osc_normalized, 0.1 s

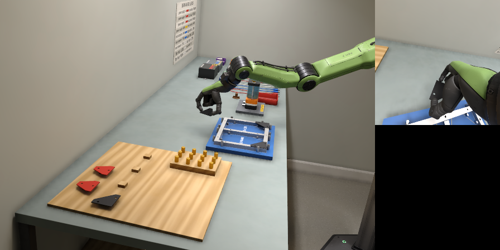R 561 -642 100, 20 3 -98, -9 -99 -5, 32, tips 16 15 110, 16 79 112, 6 45 64, -10 42 57. Base. Camera 1710 178 592, -73 -58 -36, -64 76 7

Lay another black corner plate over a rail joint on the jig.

[-0.063, -0.009, -0.018, 0.007, -0.001, -0.105, 0.65, 0.000, 0.000, 0.000, 0.000, 0.000, 0.000, 0.000, 0.000, 0.000, 0.000, 0.000, 0.000, 0.000, 0.000, 0.000]
